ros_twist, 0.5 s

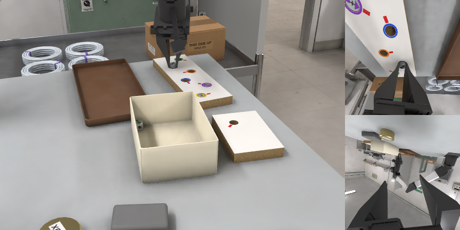R 193 -91 125, 48 84 -26, -85 37 -37, 75. L 513 439 31, 8 33 -94, -98 22 0, 14. Camera 387 -382 363, 13 86 -49, 99 -16 -1

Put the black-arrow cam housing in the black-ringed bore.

right_twist: {linear: {x: 0.000, y: 0.000, z: 0.000}, angular: {x: 0.00, y: 0.00, z: 0.00}}
right_gripper: {position: 0.075}
left_twist: {linear: {x: 0.000, y: 0.000, z: 0.000}, angular: {x: 0.00, y: 0.01, z: 0.00}}
left_gripper: {position: 0.026}
